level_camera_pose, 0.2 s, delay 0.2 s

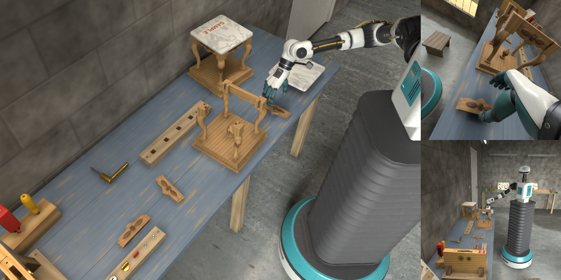R 294 1173 1150, 9 99 -10, -75 0 -66, 74, tips 15 3 124, 21 91 126, 4 91 126, -13 92 122, -27 90 109. Base. Camera 1268, 0 79 62, 100 0 0
R574793537509599490425500434074t500500500i500500500m500500500r500500500l500500500 B500500500

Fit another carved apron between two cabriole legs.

R574794538506600493429499430074m500499500r500499500l499504499
